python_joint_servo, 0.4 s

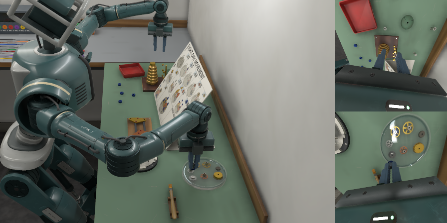R joints 89 44 -89 90 -91 90 -47, 510 -222 79, 1 1 -100, 100 6 1, 7. L joints 106 79 -92 88 93 -104 -87, 419 498 173, 0 -1 -100, 99 -12 1, 30. Torso joints 330. Base. Camera 329 -1206 935, 7 83 -55, 100 -5 5
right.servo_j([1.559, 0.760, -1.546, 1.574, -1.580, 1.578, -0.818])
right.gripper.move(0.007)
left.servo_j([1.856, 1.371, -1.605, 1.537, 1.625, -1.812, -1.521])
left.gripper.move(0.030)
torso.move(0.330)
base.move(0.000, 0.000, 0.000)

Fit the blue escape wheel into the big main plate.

right.servo_j([1.618, 0.838, -1.551, 1.969, -1.515, 1.599, -0.602])
right.gripper.move(0.000)
left.servo_j([1.849, 1.370, -1.592, 1.536, 1.623, -1.819, -1.521])
torso.move(0.328)
